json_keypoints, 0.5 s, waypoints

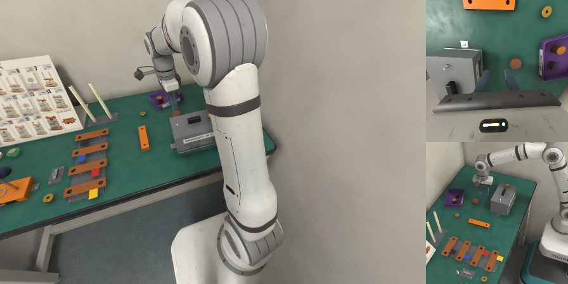R 578 87 124, 0 -1 -100, 99 14 0, 34. Camera -4 124 555, 60 -22 -77, -34 -94 0
{"arm": {"points": [577.4, 87.6, 244.4, 550.7, 82.8, 124.3, 604.5, 90.5, 124.4]}}

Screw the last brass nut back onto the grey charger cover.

{"arm": {"points": [644.7, 162.8, 200.8, 632.8, 137.9, 80.8, 657.1, 186.5, 80.7]}}
